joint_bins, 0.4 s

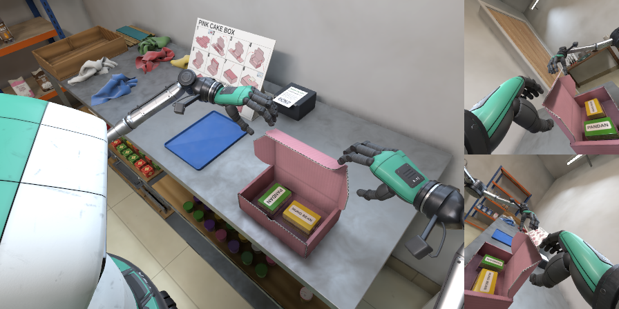R joints 47 30 -11 86 105 -77 -57, 563 -124 1023, 15 66 -74, 16 72 67, 63, tips 15 8 124, 21 85 125, 4 86 126, -12 86 121, -28 88 110. L joints 53 50 -32 92 123 -58 -58, 561 135 1028, 20 -63 -75, -23 72 -66, 62, tips 15 -8 124, 21 -86 126, 4 -86 125, -13 -87 122, -27 -88 110. Torso joints 223. Base. Camera 136 -258 1510, 45 55 -71, 70 -70 -10

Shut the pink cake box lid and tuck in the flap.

128 128 128 128 128 128 128 167 128 128 128 128 128 128 128 128 128 128 128 128 128 128 128 137 113 126 103 133 107 112 167 128 128 128 128 128 128 128 128 128 128 128 128 128 128 128 128 128 128 128
